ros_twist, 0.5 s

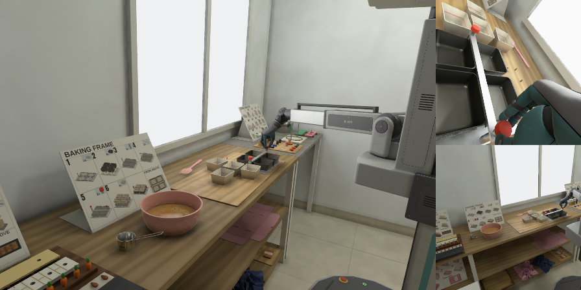R 776 -176 98, 0 0 -100, 51 86 0, 17, tips 14 31 122, 24 62 123, 6 63 123, -8 29 64, -17 31 56. Base. Camera -222 1418 570, 64 -72 -25, -74 -67 4

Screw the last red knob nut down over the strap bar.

twist: {linear: {x: 0.000, y: 0.000, z: 0.000}, angular: {x: 0.00, y: 0.00, z: -0.07}}
gripper: {position: 0.001}
thumb: {thumb_x: 0.000, thumb_y: 0.000, thumb_z: 0.000}
index: {index_x: 0.000, index_y: 0.000, index_z: 0.000}
middle: {middle_x: 0.000, middle_y: 0.000, middle_z: 0.000}
ring: {ring_x: 0.000, ring_y: 0.000, ring_z: 0.000}
little: {little_x: 0.000, little_y: 0.000, little_z: 0.000}
cmd_vel: {linear: {x: 0.000, y: 0.000}, angular: {z: 0.000}}
